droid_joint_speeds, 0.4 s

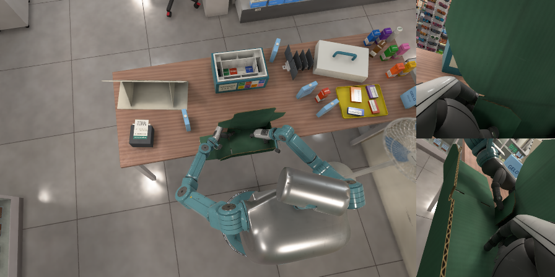R joints 28 14 -35 99 35 -71 -18, 461 -39 797, 1 1 -100, 56 83 2, 49, tips 15 1 124, 15 85 125, 6 44 72. L joints 36 36 -54 77 135 -18 -24, 533 92 818, 0 -90 -43, -100 4 -8, 9, tips 16 -38 122, 21 -61 124, 4 -61 124. Torso joints 302. Base. Camera 71 331 2278, 29 -6 -96, -19 -98 0

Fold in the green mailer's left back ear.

[0.00, 0.00, 0.00, 0.00, 0.00, 0.00, 0.00, 0.53, 0.000, 0.000, 0.000, 0.000, 0.000, 0.000, 0.000, 0.000, 0.000, 0.00, 0.00, 0.00, 0.00, 0.00, 0.00, 0.00, 1.00, -0.003, -0.002, 0.000, -0.001, 0.004, -0.001, 0.002, 0.006, 0.000, 0.000, 0.000, 0.000, 0.000]
